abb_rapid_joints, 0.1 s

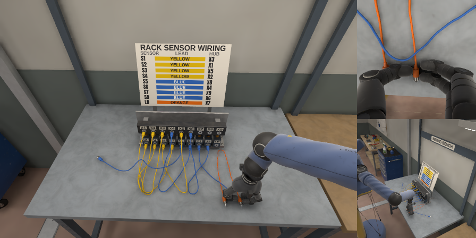R joints 89 76 -121 115 -62 -13 -142, 521 -534 2, -1 0 -100, -4 -100 0, 14, tips 0 -19 155, 15 17 157, -15 17 157. Torso joints 836. Base. Camera 157 -264 853, 72 -1 -70, -2 -100 0
MoveAbsJ [89.4,75.8,-120.8,115.1,-61.7,-12.7,-141.5], vmax, fine, tool0;
g_MoveTo 13.7;
Set_thumb [0.0,-19.3,155.0];
Set_index [15.2,16.9,157.2];
Set_middle [-15.2,17.0,157.3];
Set_torso [835.7];
Set_base [0.0,0.0,0.0];

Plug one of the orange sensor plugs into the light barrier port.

g_MoveTo 21.4;
Set_thumb [0.0,-24.0,158.7];
Set_index [15.2,21.8,160.0];
Set_middle [-15.2,22.0,160.1];
